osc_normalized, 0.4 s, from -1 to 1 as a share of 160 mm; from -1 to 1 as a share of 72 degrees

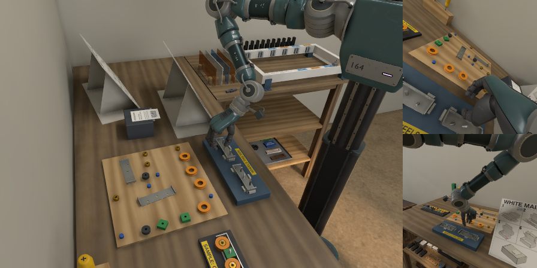R 275 -333 88, 0 0 -100, 86 -52 -1, 27, tips 15 26 124, 24 68 126, 7 68 125, -10 40 63, -22 40 58. Base. Camera 968 119 754, -63 -49 -60, -64 77 4

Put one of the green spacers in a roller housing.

[0.632, 0.187, 0.001, 0.000, 0.000, 0.000, 0.44, 0.000, 0.000, 0.000, 0.000, 0.000, 0.000, 0.000, 0.000, 0.000, 0.002, -0.001, 0.009, 0.005, 0.002, 0.006, 0.000, 0.000, 0.000]
